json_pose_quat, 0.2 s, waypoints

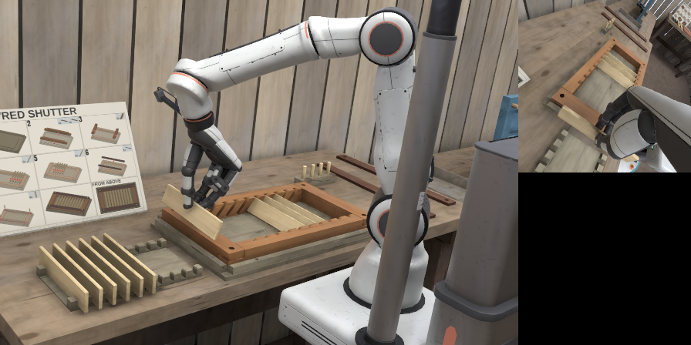R 469 208 141, 2 29 -96, -1 -96 -29, 4, tips 22 53 176, 34 78 178, 9 78 178, -14 60 80, -31 59 72. Base. Camera -679 1062 725, 70 -63 -33, -64 -76 11
{"arm": {"position": [0.469, 0.208, 0.141], "rotation": [0.147, -0.989, 0.006, -0.007], "gripper": 0.004, "thumb": [0.022, 0.053, 0.176], "index": [0.034, 0.078, 0.178], "middle": [0.009, 0.078, 0.178], "ring": [-0.014, 0.060, 0.080], "little": [-0.031, 0.059, 0.072]}, "base": [0.000, 0.000, 0.000]}

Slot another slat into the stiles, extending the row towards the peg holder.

{"arm": {"position": [0.472, 0.157, 0.147], "rotation": [0.164, -0.986, 0.006, -0.007], "gripper": 0.000, "thumb": [0.023, 0.061, 0.173], "index": [0.033, 0.073, 0.176], "middle": [0.009, 0.074, 0.176], "ring": [-0.014, 0.062, 0.079]}}
